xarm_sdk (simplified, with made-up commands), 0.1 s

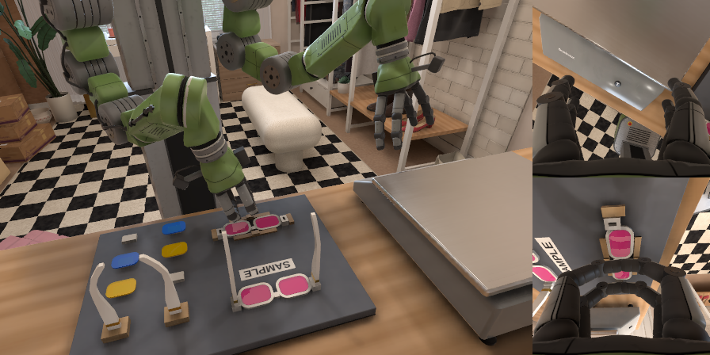R 485 -25 62, 9 30 -95, -96 27 0, 0, tips 18 -4 128, 18 5 128, -18 5 130, -18 -5 130. L 549 334 169, 34 11 -93, 26 -97 -1, 126, tips 18 74 147, 18 -74 147, -18 -74 147, -18 74 147. Base. Camera 954 -217 469, -74 39 -55, 48 87 -4
right.set_servo_cartesian([485.0, -25.4, 62.4, -179.8, 17.9, -105.6])
right.set_gripper_position(0)
right.move_thumb(17.8, -4.2, 128.4)
right.move_index(18.4, 5.4, 128.5)
right.move_middle(-18.4, 4.8, 129.9)
right.move_ring(-18.4, -4.7, 130.0)
left.set_servo_cartesian([548.7, 334.2, 169.4, -179.2, -21.0, 14.8])
left.set_gripper_position(850)
left.move_thumb(18.4, 74.0, 146.6)
left.move_index(18.4, -74.1, 146.5)
left.move_middle(-18.4, -74.1, 146.5)
left.move_ring(-18.4, 74.1, 146.5)
base.move(0.0, 0.0, 0.0)

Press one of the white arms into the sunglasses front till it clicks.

right.set_servo_cartesian([485.7, -24.8, 64.6, -180.0, 17.9, -105.7])
right.move_thumb(18.3, 18.4, 106.8)
right.move_index(18.4, -27.6, 94.1)
right.move_middle(-18.4, -31.2, 91.0)
right.move_ring(-18.4, 30.3, 91.1)
left.set_servo_cartesian([549.6, 334.2, 168.8, -179.2, -20.9, 14.8])
base.move(0.0, 0.1, 0.0)
